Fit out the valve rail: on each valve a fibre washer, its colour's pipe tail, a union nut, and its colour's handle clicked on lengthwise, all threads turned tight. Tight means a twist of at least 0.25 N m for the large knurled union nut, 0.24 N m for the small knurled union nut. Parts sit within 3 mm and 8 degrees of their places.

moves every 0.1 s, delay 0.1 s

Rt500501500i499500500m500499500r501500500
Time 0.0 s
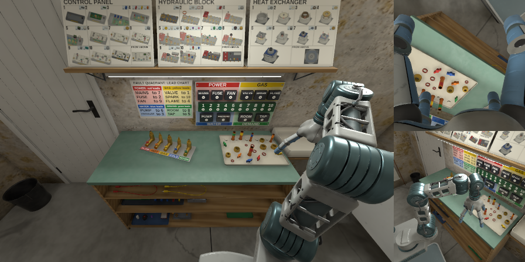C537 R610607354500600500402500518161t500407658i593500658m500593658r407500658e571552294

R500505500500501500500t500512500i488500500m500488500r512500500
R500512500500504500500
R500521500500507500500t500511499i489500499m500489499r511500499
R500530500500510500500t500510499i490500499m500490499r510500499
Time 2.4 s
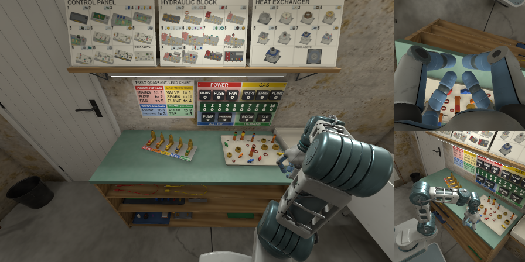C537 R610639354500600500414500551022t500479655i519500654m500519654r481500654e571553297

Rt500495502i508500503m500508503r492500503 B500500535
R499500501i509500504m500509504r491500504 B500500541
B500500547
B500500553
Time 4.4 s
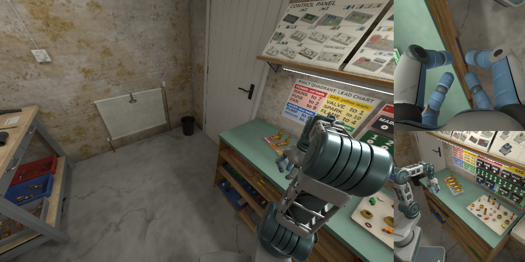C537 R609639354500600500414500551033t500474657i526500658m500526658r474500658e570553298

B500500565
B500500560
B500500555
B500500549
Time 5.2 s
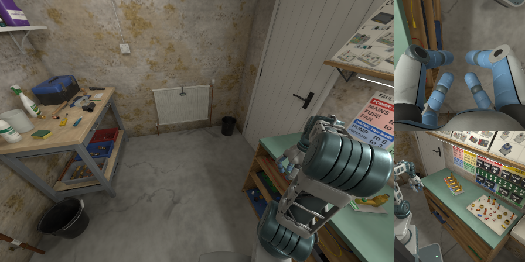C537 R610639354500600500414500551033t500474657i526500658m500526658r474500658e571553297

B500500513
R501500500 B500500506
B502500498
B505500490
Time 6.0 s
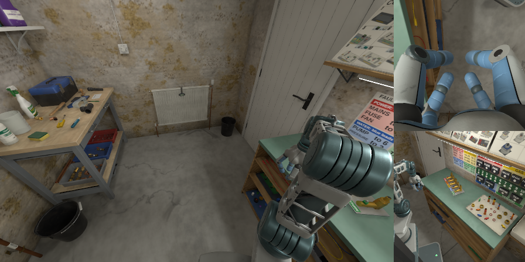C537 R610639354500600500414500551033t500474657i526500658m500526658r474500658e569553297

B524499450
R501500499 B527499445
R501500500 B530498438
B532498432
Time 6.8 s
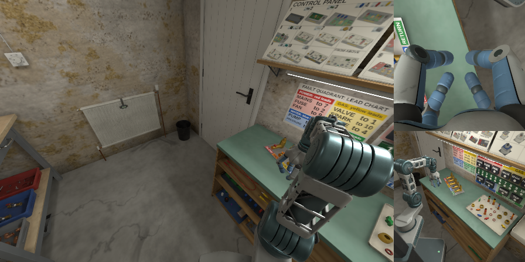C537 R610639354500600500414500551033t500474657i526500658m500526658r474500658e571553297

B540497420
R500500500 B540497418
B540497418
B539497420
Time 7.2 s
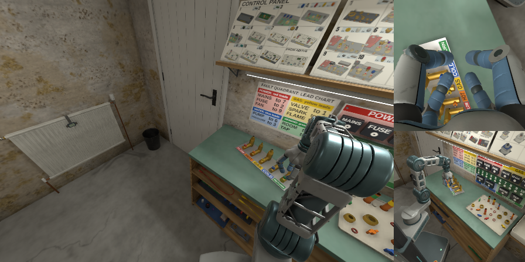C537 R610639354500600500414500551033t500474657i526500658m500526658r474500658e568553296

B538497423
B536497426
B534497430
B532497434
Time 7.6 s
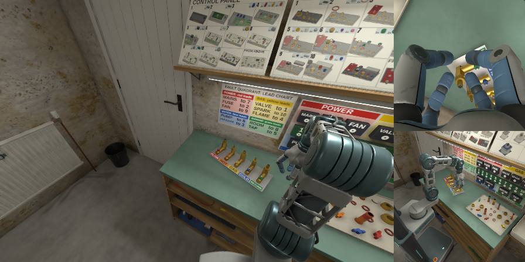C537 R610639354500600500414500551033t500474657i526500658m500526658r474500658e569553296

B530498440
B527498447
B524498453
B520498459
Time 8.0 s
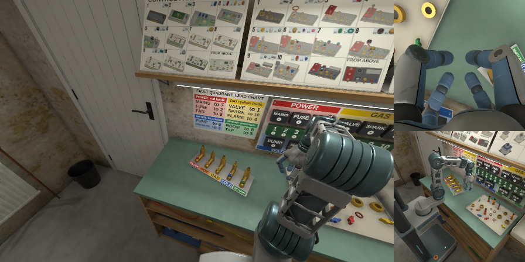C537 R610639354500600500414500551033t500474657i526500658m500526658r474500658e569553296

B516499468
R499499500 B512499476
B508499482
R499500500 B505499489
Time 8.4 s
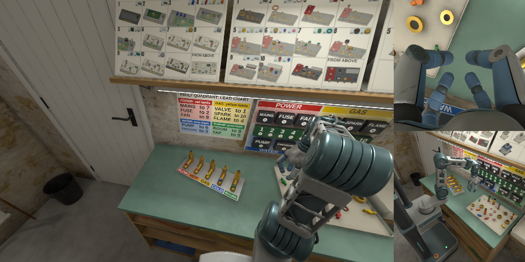C537 R610639354500600500414500551033t500474657i526500658m500526658r474500658e570553297

R499500500
hold
hold
hold
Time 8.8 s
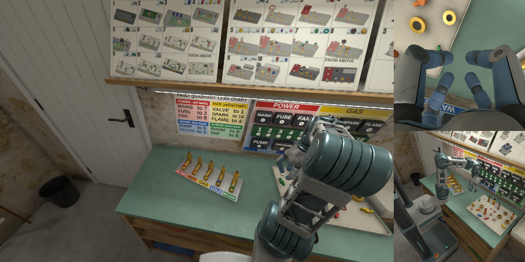C537 R610639354500600500414500551033t500474657i526500658m500526658r474500658e570553298

hold
hold
R507502499t500504500i495500500m500495500r505500500 B500500500
R516504497500499500500
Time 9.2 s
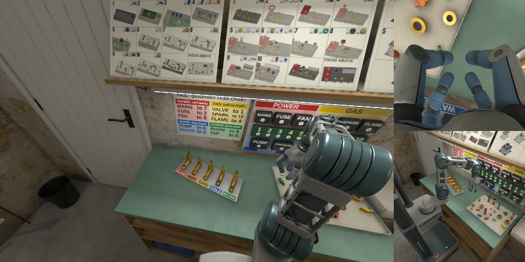C537 R610639354500600500414500551033t500474657i526500658m500526658r474500658e570553298

R529507495t500504500i494500500m500494500r506500500
R539509493500498500500t500504500i494500500m500494500r506500500
R546511492500498500500t500504500
R550512491500498500500t500503499i494500498m500494498r506500498
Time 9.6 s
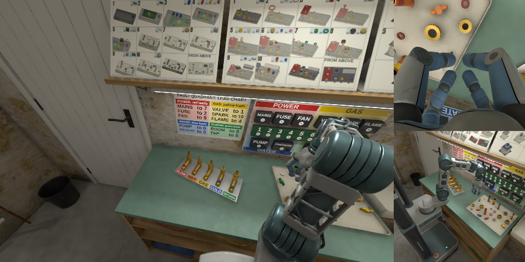C537 R623642352500600500413500549021t500480657i519500658m500519658r481500658e577554300

R551512490500497499500t500510495i485500492m500485492r515500492
R551512490500497499500t500503499i495500498m500495498r505500498
R551512491501498499500t500505498i491500496m500491496r509500496
R551513491501498499500t500503499m500493497
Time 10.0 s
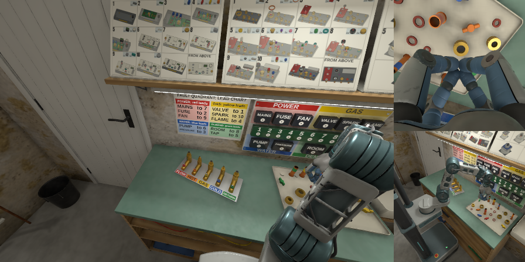C537 R645647348499600499411500545007t500486655i512500655m500512655r488500655e592557303

R550515491500498499500t500497503i506500503m500506503r494500503
R547519492500498499500t500496503m500506503
R537527494
R526533496501499499500
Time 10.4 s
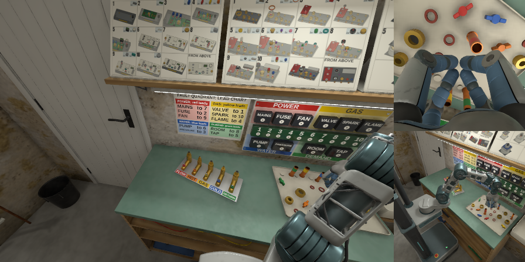C537 R665655345500600500410500543013t500483657i515500657m500516657r485500657e608564305

R513529498
R505521500
R500510500
hold
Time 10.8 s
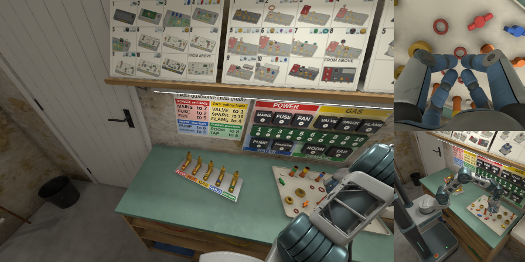C537 R670666344500600500409500542015t500483658i517500657m500517657r483500657e616570307

R500500500500500500500
hold
hold
R499506501
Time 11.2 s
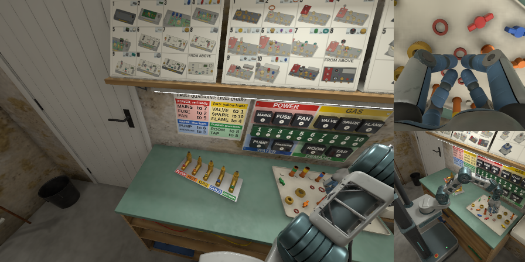C537 R670666344500600500409500542015t500483658i517500657m500517657r483500657e616570307

R498514501
R498522501
R499524500
R500520500
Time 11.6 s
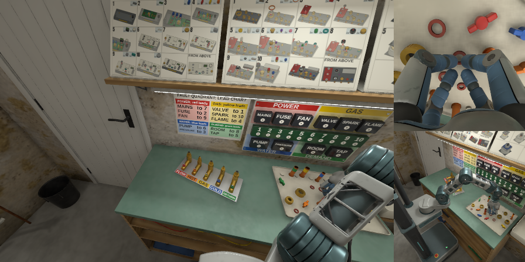C537 R670673344500600500409500542015t500483658i517500658m500517658r483500657e618572308

R500514500
R500507500
hold
R500502500
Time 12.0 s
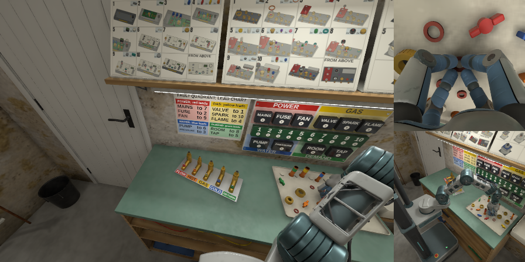C537 R670677344500600500409500542015t500483657i517500657m500517658r483500658e619574310

Rt500499500
Rt500505500i496500500m500495500r505500500
hold
Rt500505500i495500500m500495500r505500500
Rt500505500i498500500m500494500r506500500
Rt500501500i500500499m500499500r505500500
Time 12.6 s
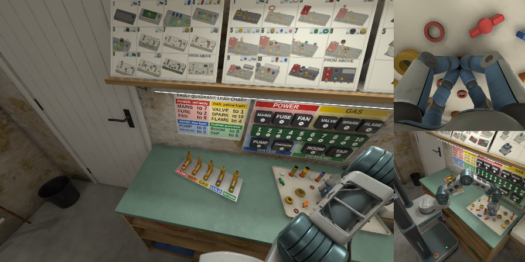C537 R670677344500600500409500542008t500486658i515500658m500513658r487500658e619574310

Rt500502499i498500499m500498499r502500499
Rt500508496i490500495m500489494r510500494
Rt500513493i481500490m500481489r518500489
R499503500t500517490i475500486m500475485r524500485
R499499500
R499495500
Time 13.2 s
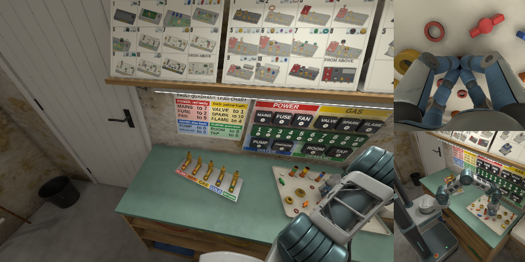C537 R670677344500600500409500542008t500487658i515500658m500513658r488500658e619574310

R500489500i475500485
R500486500
R500486500
R500489500
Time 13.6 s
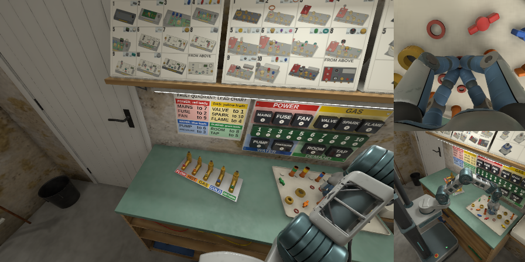C537 R670673344500600500409500542008t500487658i515500658m500513658r488500658e618573309

R500494500
hold
hold
R500491500
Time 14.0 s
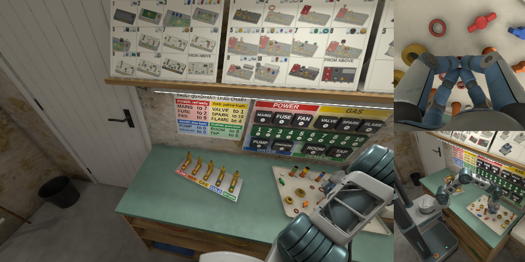C537 R670671344500600500409500542008t500487658i515500658m500513658r488500658e617572308

R499481500
R494468502
R487460505500501500500
R473462510500503500500
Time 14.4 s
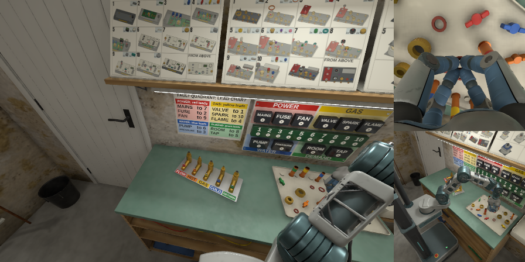C537 R669663344500600500409500542008t500487658i515500658m500513658r488500658e614569307

R461470513499505500500
R452482516499507501500
R448492518500507501500
R447497519500507501500
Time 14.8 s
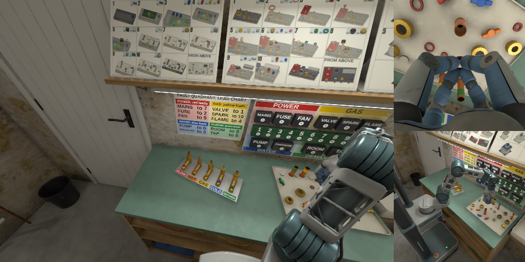C537 R652650350500600500413500549008t500487658i515500658m500513658r488500658e602561306

R447498519499507501500
R447499518499507500500
R447499518500507500500
R446498518500507501500
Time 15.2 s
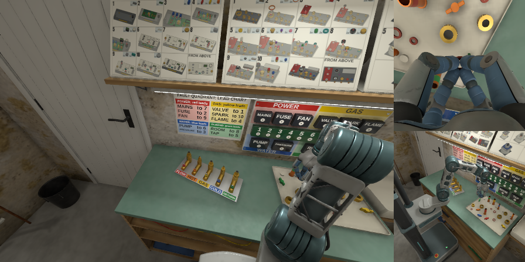C537 R629649358501600500419501558008t500487658i515500658m500513658r488500658e587557307

R447498518500507501500e468496505
R447498519500507501500
R446498519500507500500
R447498518500507500500
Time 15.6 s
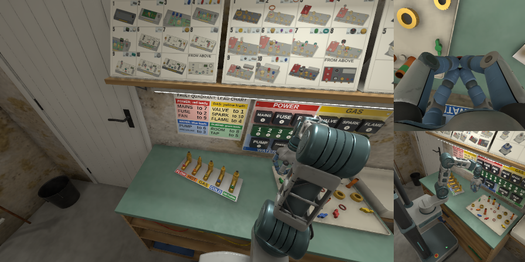C537 R606648366500600500425500566008t500487658i515500658m500513658r488500658e574555308

R447498518500507501500
R447498519500507501500
R447498519500507500500
R447498518500507500500
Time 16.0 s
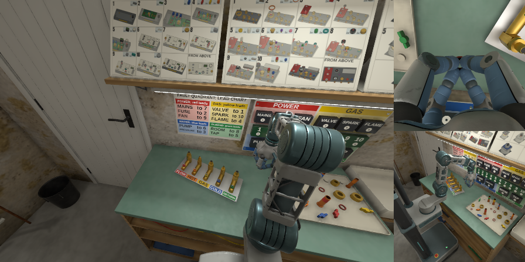C537 R584648373500600500433500574008t500487658i515500658m500513658r488500658e563554310

R447498518500506501500
R447499518500506501500
R447499518500507500500
R447498518500507500500
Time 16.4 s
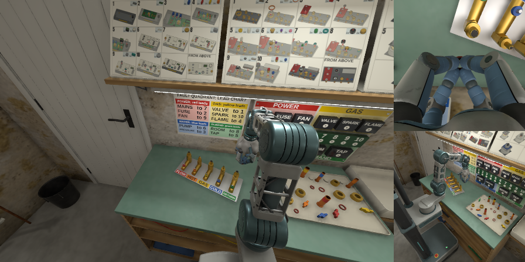C537 R561647381500600500440500580008t500487658i515500658m500513658r488500658e553555314

R447498519500507501500
R447498519500507501500
R447499518500507500500
R447498518501507500500
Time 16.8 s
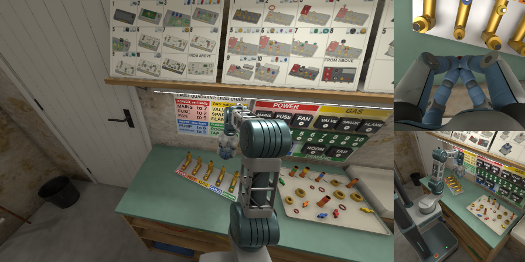C537 R538646388500600499449501586008t500487658i515500658m500513658r488500658e543557320

R447498519501507500500
R447498519500507501500
R447499518500507501500
R448499518501507500500
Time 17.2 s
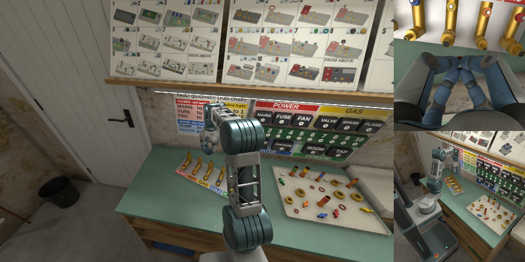C537 R516645396500600499459501591008t500487658i515500658m500513658r488500658e532562327

R448499518501506500500
R450503517501506500500
R456508515500506501500
R472513510
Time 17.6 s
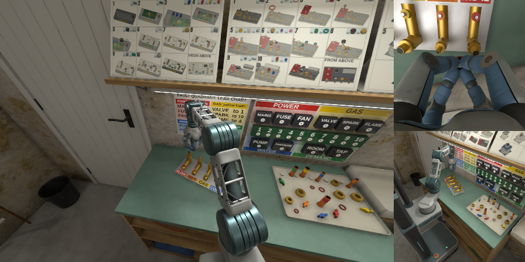C537 R494646403501600499468501595008t500487658i515500658m500513658r488500658e519570335

R489515505
R498510501501500500500
R500504500
R500501500
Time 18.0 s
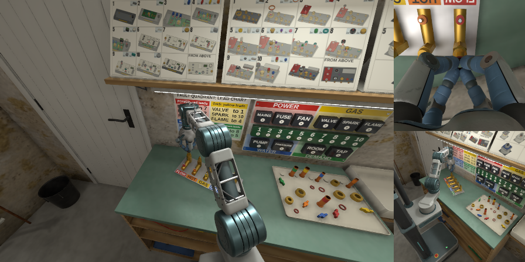C537 R488651405500600499470501595008t500487658i515500658m500513658r488500658e514575339

hold
hold
R501505500
R501510500
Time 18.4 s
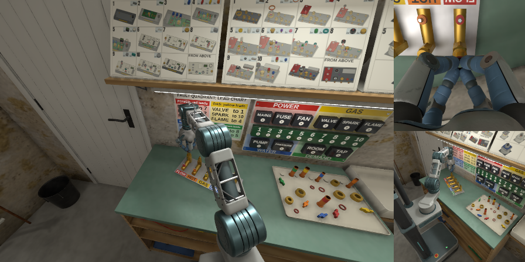C537 R489651405500600500470500595008t500487658i515500658m500513658r488500658e515575339

R501512501
R501511500
R500507500
hold
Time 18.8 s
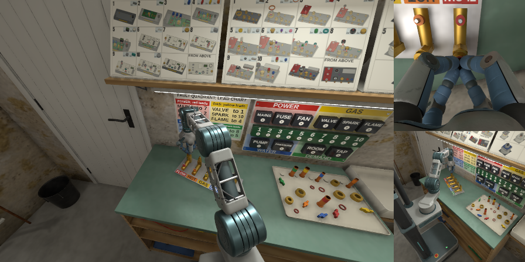C537 R489656405500600500470500595008t500487658i515500658m500513658r488500658e515576339

hold
Rt500514492i478500487m500478487r520500487
Rt500504495i491500493m500492493r507500493
Rt500491498i506500498m500508498r491500498
Rt500487500i512500499m500513499r486500500
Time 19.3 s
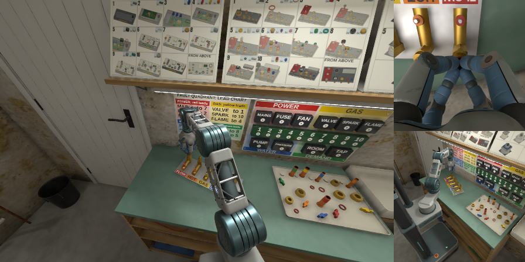C537 R489656405500600500470500595008t500487658i515500658m500513658r488500658e514576339

Rt500486501i514500501m500515501r484500501
Rt500493501i509500501m500509501r490500501
Ri503500501r496500501
hold
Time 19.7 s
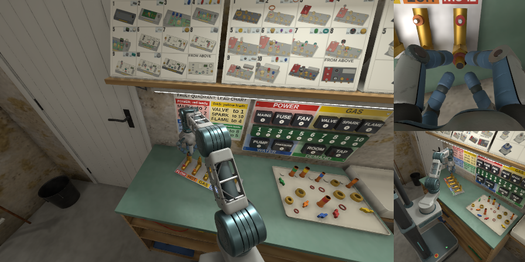C537 R489656405500600500470500595032t500474657i525500657m500525657r475500657e514576339

hold
Rr501500500
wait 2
R501492500
R504485499
R517484493
R532488487
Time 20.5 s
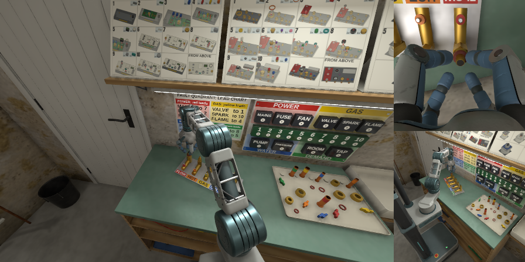C537 R490653405500600500470500595035t500473657i527500658m500527657r473500658e515575339

R544493482
R549498480
R550501479
R551500479e523483479
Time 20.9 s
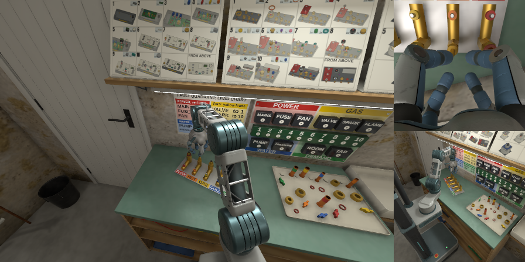C537 R503650399500600500470500595035t500473657i527500658m500527657r473500658e525565331

R551500479
R550500479
R551500479
R551500479
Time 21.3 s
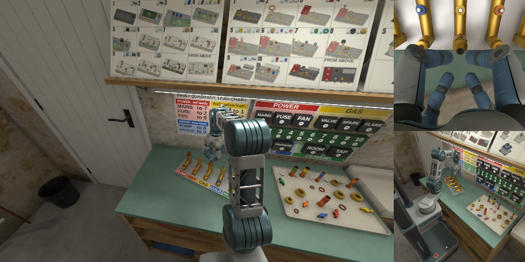C537 R527650390500600500470500595035t500473657i527500658m500527657r473500658e535559323

R551501479
R551501480
R551500479
R550500479
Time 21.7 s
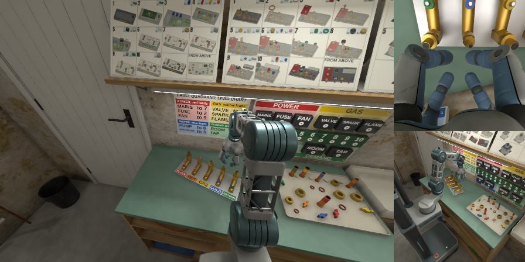C537 R546650382500600500470500595035t500473657i527500658m500527657r473500658e545555315

R550500479
R551501479
R551501479
R550501479
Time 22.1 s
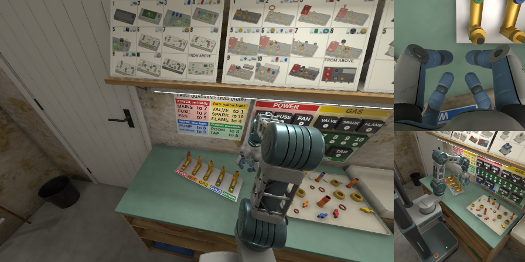C537 R571650372500600500470500595035t500473657i527500658m500527657r473500658e554554309

R550500480
R551500479
R551501479
R550501479
